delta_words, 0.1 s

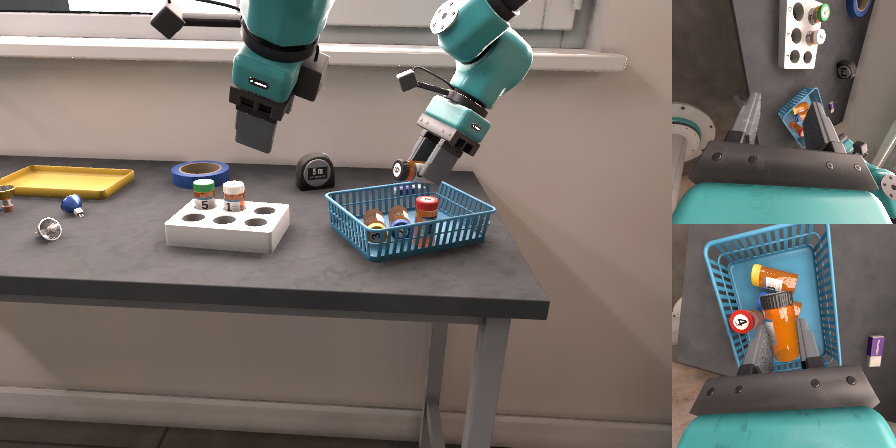R 141 233 788, -49 86 -14, -38 -7 92, 31. L -73 115 572, -22 81 54, 26 -48 84, 54. Camera 335, 1 38 92, 100 -2 0

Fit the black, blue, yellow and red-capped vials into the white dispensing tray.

R left 49 up 30 near 11 ccw 8 tipleft 12 close 10 L right 23 down 2 away 57 tipaway 5 ccw 9 tipright 8
